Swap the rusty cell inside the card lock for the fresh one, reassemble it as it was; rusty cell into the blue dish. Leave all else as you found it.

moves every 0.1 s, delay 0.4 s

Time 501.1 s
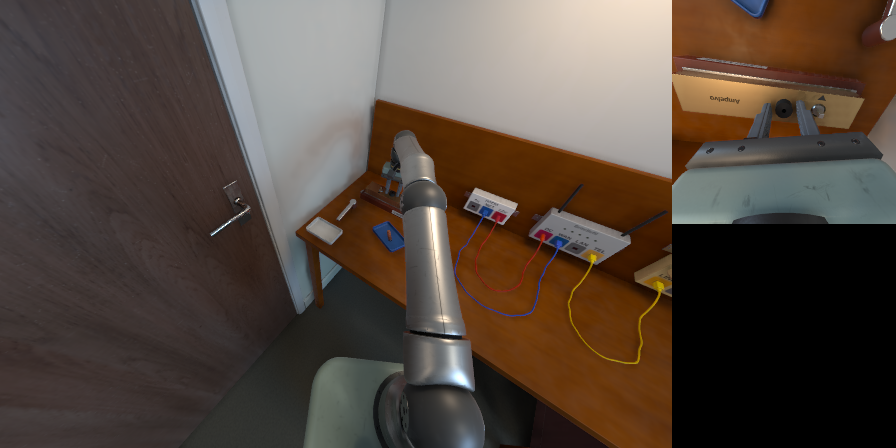C548 R559660436500600500406500533035e549590347

R500500500500445500500
R500500500500445500500
R500500500500445500500
R500500500501445500500
R500501500501445500500
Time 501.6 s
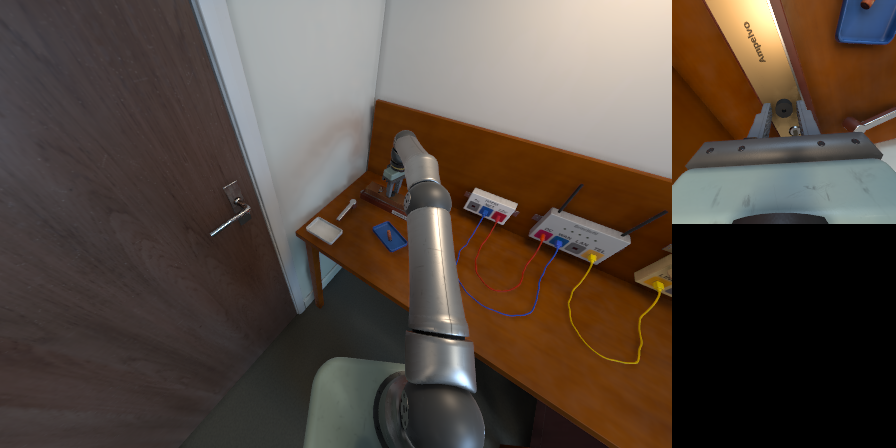C548 R559660436500600500424500435035e551590347

R500500500500445500500
R500500500500445500500
R500500500500445500500
R500500500500446500500
R500501500500455500500
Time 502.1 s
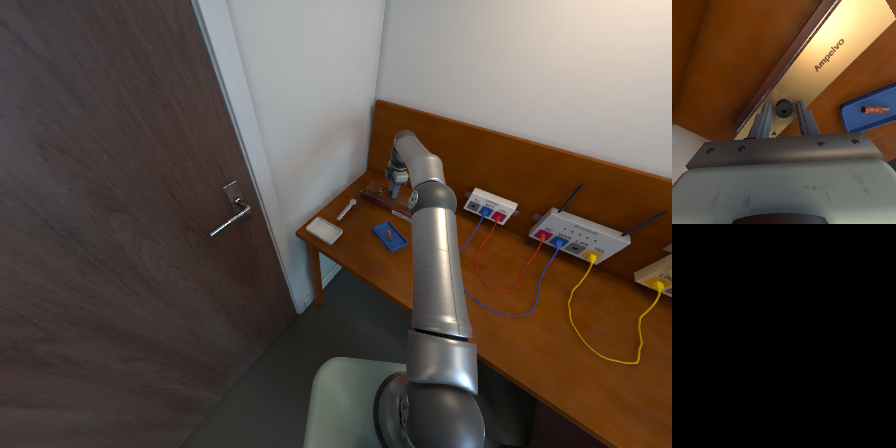C548 R559660436500600500520500402035e554590346

R500500500501466500465
R500500500500481500500
hold
hold
hold
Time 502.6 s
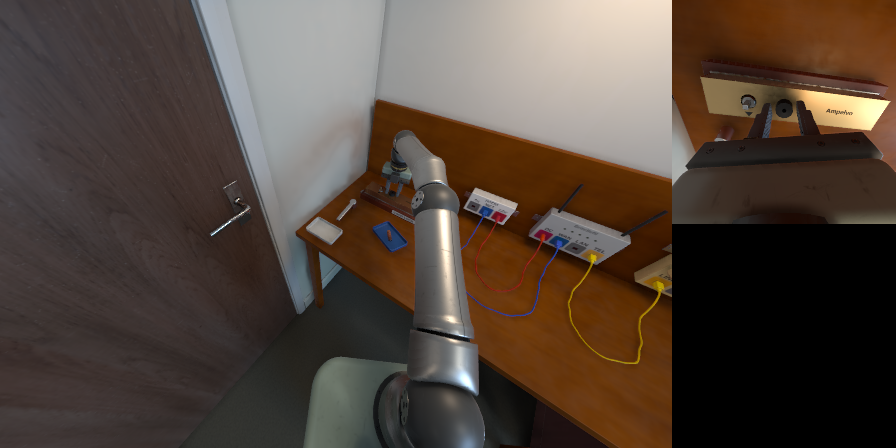C548 R559660436500600500593500463035e556591346

hold
R500499500500513500500
R500499500500528500500
R500499500500541500500
R500499500500550500500
R500499500500554500500
